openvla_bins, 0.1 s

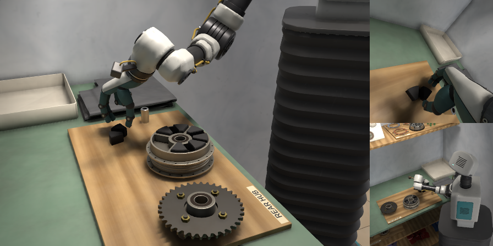R -167 -9 962, 0 90 44, -85 -23 48, 44, tips 15 17 124, 23 76 125, 7 76 126, -10 40 66, -22 39 60. Base. Camera 471, 0 -90 -44

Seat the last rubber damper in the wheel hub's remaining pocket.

128 131 130 128 128 128 98 128 130 128 128 126 128 128 125 128 128 128 128 128 128 128 128 128 128
